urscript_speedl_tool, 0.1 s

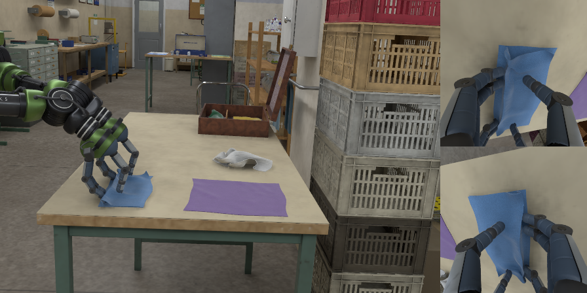R -257 407 1130, 23 97 1, -97 23 -2, 29, tips 0 -24 146, 12 23 147, -12 23 147. L -258 407 1271, 23 97 1, 97 -23 9, 30, tips 0 24 145, 12 -23 147, -12 -23 147. Base. Camera 1286, 1 25 97, 100 -5 0

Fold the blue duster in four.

speedl(in_tool([0.002, -0.011, 0.026, -0.54, -0.01, -0.07]), a=5) # right
rq_move(196) # right
set_thumb([0.000, 0.000, 0.000]) # right
set_index([0.000, 0.000, 0.000]) # right
set_middle([0.000, 0.000, 0.000]) # right
speedl(in_tool([0.004, 0.018, 0.032, 0.54, 0.05, 0.00]), a=5) # left
rq_move(196) # left
set_thumb([0.000, 0.000, 0.000]) # left
set_index([0.000, 0.000, 0.000]) # left
set_middle([0.000, 0.000, 0.000]) # left
set_base([0.000, 0.000, 0.00])
